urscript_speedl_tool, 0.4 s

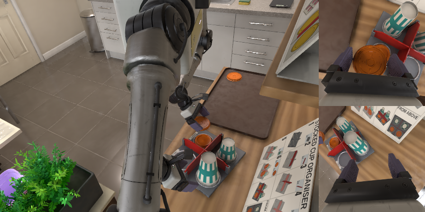R 12 686 432, 67 71 21, 30 0 -95, 78. L 110 790 781, 60 74 -29, -44 1 -90, 91. Base. Camera 896, -7 65 75, 99 11 0

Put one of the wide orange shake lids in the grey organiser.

speedl(in_tool([0.000, 0.000, 0.000, 0.00, 0.00, 0.00]), a=5) # right
rq_move(43) # right
speedl(in_tool([0.006, 0.240, -0.032, -0.27, 0.00, 0.27]), a=5) # left
rq_move(20) # left
set_base([0.000, 0.000, 0.000])
